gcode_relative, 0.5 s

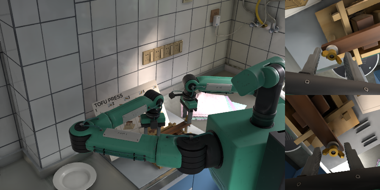R 558 40 145, 0 0 -100, 100 1 0, 47. L 454 265 145, 0 1 -100, -14 -99 -1, 47. Base. Camera -687 646 1048, 84 -24 -49, -27 -96 1

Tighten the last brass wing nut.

T1 G91 G1 X0.2 Y0.5 Z-0.4 A-0.2 B0.1 C1.1 S0.9
T2 G91 G1 X0.0 Y0.1 Z0.2 A0.1 B0.1 C1.5 S0.0
